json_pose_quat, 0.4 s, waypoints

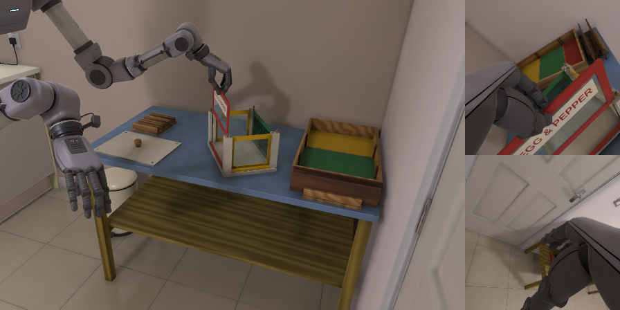R 420 -296 225, -2 -20 -98, 80 -59 11, 96, tips 15 -12 123, 26 105 124, 5 106 125, -16 106 122, -40 102 103. L 602 342 282, 6 5 -100, -99 -16 -7, 0, tips 16 -41 123, 21 -56 124, 5 -52 125, -11 -49 121, -29 -52 109. Base. Camera 787 -886 673, -9 88 -46, 99 13 4
{"right": {"position": [0.420, -0.296, 0.225], "rotation": [0.086, 0.891, 0.443, -0.052], "gripper": 0.096, "thumb": [0.015, -0.012, 0.123], "index": [0.026, 0.105, 0.124], "middle": [0.005, 0.106, 0.125], "ring": [-0.016, 0.106, 0.122], "little": [-0.040, 0.102, 0.103]}, "left": {"position": [0.602, 0.342, 0.282], "rotation": [0.040, -0.761, 0.648, -0.004], "gripper": 0.000, "thumb": [0.016, -0.041, 0.123], "index": [0.021, -0.056, 0.124], "middle": [0.005, -0.052, 0.125], "ring": [-0.011, -0.049, 0.121], "little": [-0.029, -0.052, 0.109]}, "base": [0.000, 0.000, 0.000]}

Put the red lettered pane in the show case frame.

{"left": {"position": [0.599, 0.352, 0.197], "rotation": [0.026, -0.762, 0.647, -0.034], "thumb": [0.020, -0.072, 0.106], "index": [0.019, -0.036, 0.113], "middle": [0.005, -0.040, 0.118], "ring": [-0.011, -0.046, 0.120]}}
